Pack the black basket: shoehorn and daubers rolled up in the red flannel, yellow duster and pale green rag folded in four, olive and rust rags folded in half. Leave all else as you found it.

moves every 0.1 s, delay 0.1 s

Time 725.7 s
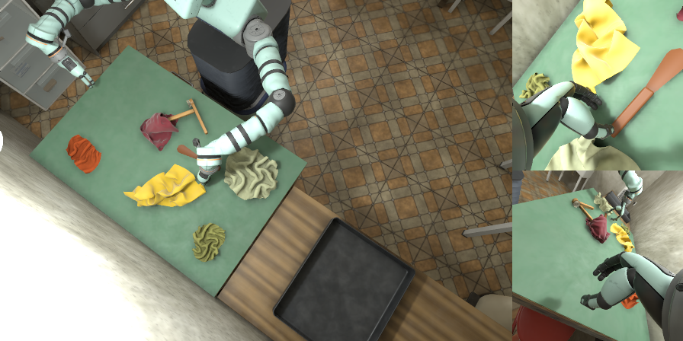C576 R334790408500600500570500429040t513513605i518566605m503566605e329772490 L452805321521591536553458574040t512487604i518434605m504435605e516751365

hold
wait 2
L502499501
hold
hold
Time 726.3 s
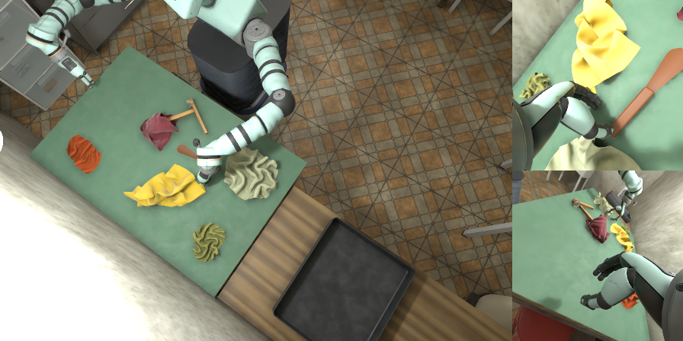C576 R334790408500600500570500429040t513513605i518566605m503566605e329772490 L452805321521591536553458574040t512487604i518434605m504435605e516751365

hold
L500487505497503500500t500499500
L499477508495507501500t501490499i500506500m500503500
L497475512494510503500t500498500i500502500m500502500
L495478515495512504500t501492499i500505499m500503499
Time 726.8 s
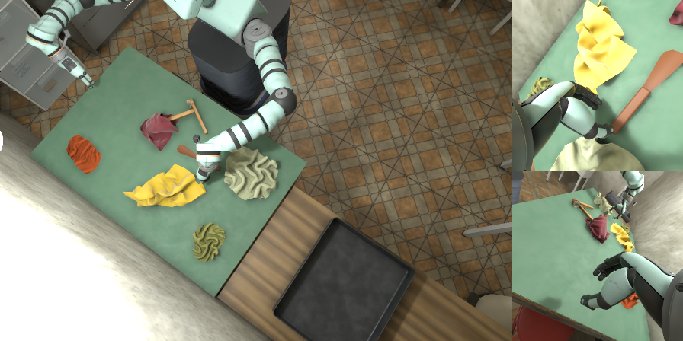C576 R334790408500600500570500429040t513513605i518566605m503566605e329772490 L452800322522593530559463572033t513483604i518437605m504436605e519749367

L494485515497513503500t500502500i500500501m500501500
L494492514499515503500
L493496514500516504500i500499501
L493496515500515504500t500502501e501499501
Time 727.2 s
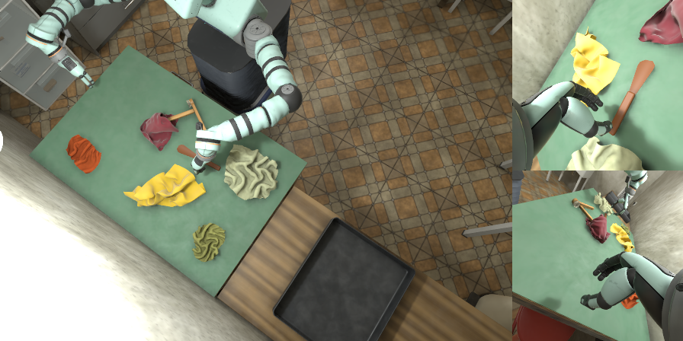C576 R334790408500600500570500429040t513513605i518566605m503566605e329772490 L449795328523595521575469559032t513482604i518438606m504437605e522749368

L493496517500515504500
L493496517500516504500
L493497517500516504500
L493497516500515504500
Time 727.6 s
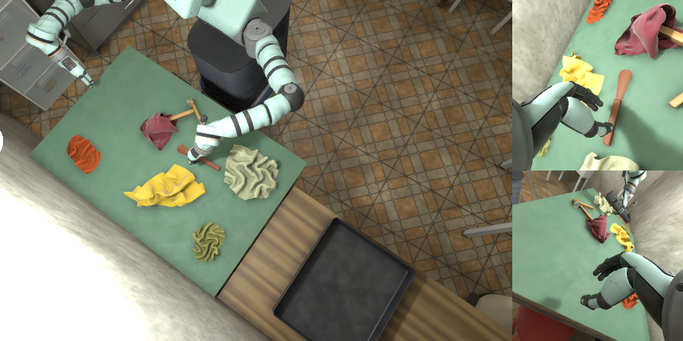C576 R334790408500600500570500429040t513513605i518566605m503566605e329772490 L445794335521597515588474539034t513484605i518438606m504437605e524749368

L493496516500515504500
L493496517500516504500
L493497517500516504500
L492497516500515504500
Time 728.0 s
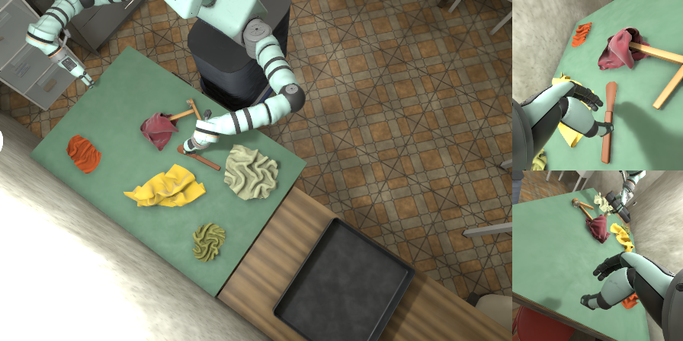C576 R334790408500600500570500429040t513513605i518566605m503566605e329772490 L442793342519598509597480517034t513484605i518438606m504437605e524750368

L493497516500515504500
L493496517500515504500
L493497517501515504500
L493497517501516504500
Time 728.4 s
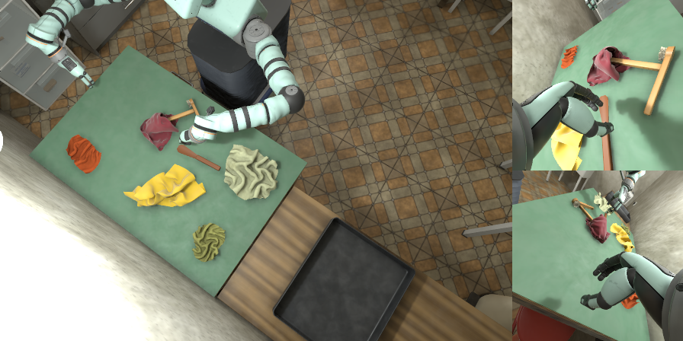C576 R334790408500600500570500429040t513513605i518566605m503566605e329772490 L438792349514599505599486494034t513484605i518438606m504437605e523751367

L493497516500516504500
L493496516500515504500
L493497516500515504500
L493497516500516504500
